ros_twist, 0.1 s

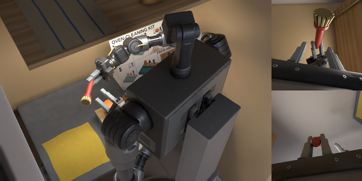R 465 76 1151, -10 99 -6, -15 -8 -99, 21. L 385 88 1130, 96 9 27, -23 -32 92, 56. Base. Camera -376 665 2306, 44 -46 -77, -72 -69 1

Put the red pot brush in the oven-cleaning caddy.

right_twist: {linear: {x: 0.000, y: 0.000, z: 0.000}, angular: {x: 0.00, y: 0.00, z: 0.00}}
right_gripper: {position: 0.010}
left_twist: {linear: {x: -0.009, y: 0.023, z: 0.012}, angular: {x: -0.17, y: -0.07, z: 0.13}}
left_gripper: {position: 0.056}
cmd_vel: {linear: {x: 0.000, y: 0.000}, angular: {z: 0.00}}
